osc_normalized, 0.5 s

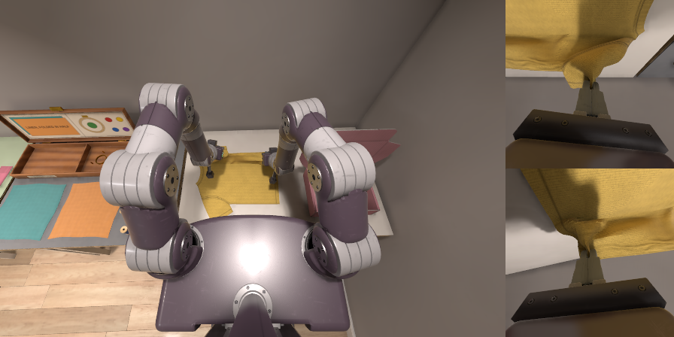R 503 -73 854, 66 18 -73, -15 98 10, 4. L 500 163 908, 65 -4 -76, 16 98 9, 4. Base. Head 0 62. Camera 7 0 1647, 47 0 -88, 0 -100 0

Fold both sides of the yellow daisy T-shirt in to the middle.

[-0.011, 0.002, 0.007, 0.000, -0.016, -0.001, 1.00, -0.020, -0.002, -0.003, -0.006, -0.010, 0.004, 0.97, 0.000, 0.000, 0.000, 0.000, 0.000]
